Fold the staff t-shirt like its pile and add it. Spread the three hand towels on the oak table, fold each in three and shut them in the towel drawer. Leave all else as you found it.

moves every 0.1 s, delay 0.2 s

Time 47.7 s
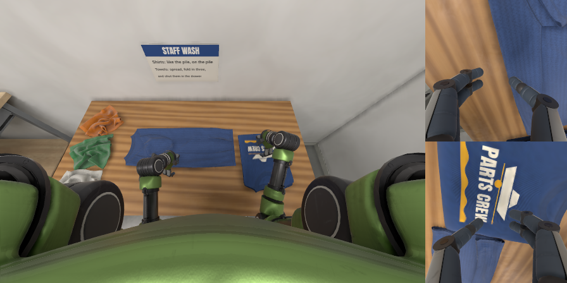C563 R565681332500600500535500406045t500469646i512531647m488530647e548653237 L445686306500600500538500592044t500531646i512470647m488470647e445644205 E500563

hold
hold
hold
hold
hold
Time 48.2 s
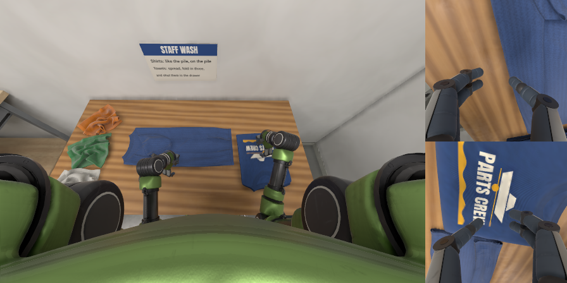C563 R566681332501600500535500406045t500469646i512531647m488530647e553653236 L447687305500600500538500592044t500531646i512470647m488470647e449644204 E500563

hold
hold
hold
R496499506500498500500 L505500501500502500500
R493500513500495500500 L513500502500505500500
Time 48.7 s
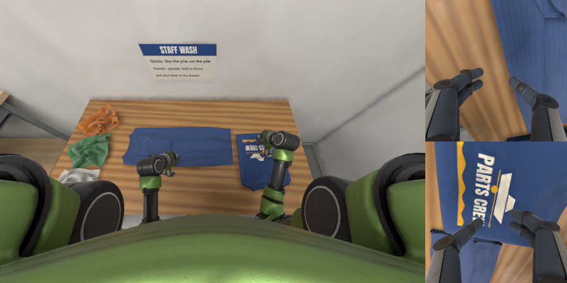C563 R566681332500600500535500406045t500469646i512531647m488530647e551653236 L446686306500600500538500592044t500531646i512470647m488470647e448644204 E500563

R489500522500491500500 L523499504500508500500
R485500529500488500500 L530500507500511500500
R480500535500484500500 L538500509500513500500
R475500540500482500500 L544500510500516500500
R472500542500480500500 L549500510500518499500
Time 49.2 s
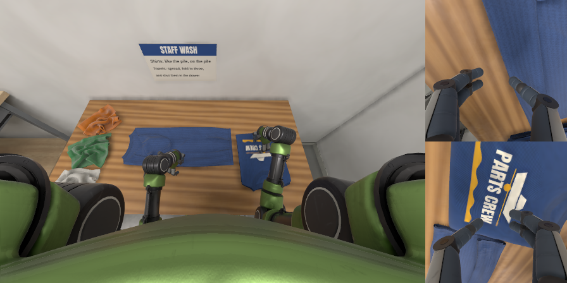C563 R562681339501600500545500410045t500469646i512531647m488530647e553654242 L454686307500600500547500588044t500531646i512470647m488470647e443645206 E500563

R471501542500478500500 L551500510500519499500
R470502540500477501500 L552500510500519499500
R469502538500477501500 L552500510500519499500
R469502534500478501500 L552500510500519499500
R469502531501478501500 L552500510500520499500
